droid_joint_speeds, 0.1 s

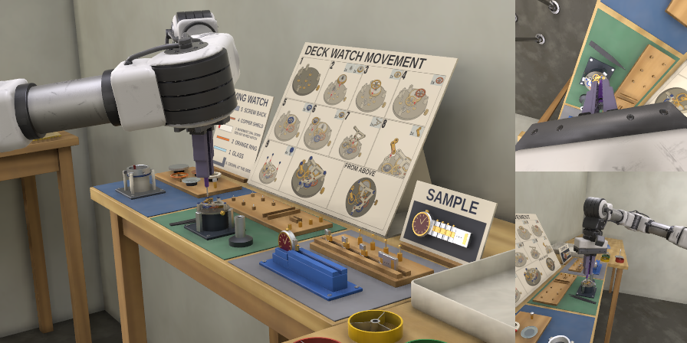R joints 29 96 -83 111 -82 94 -61, 649 210 941, 1 0 -100, 59 80 1, 8. Torso joints 610. Base. Camera 369 -1132 1281, 26 93 -25, 96 -28 -5

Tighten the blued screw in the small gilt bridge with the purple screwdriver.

[0.02, 0.13, -0.08, 0.02, 0.07, -0.14, 2.21, 1.00, 0.000, 0.000, 0.000, 0.00]
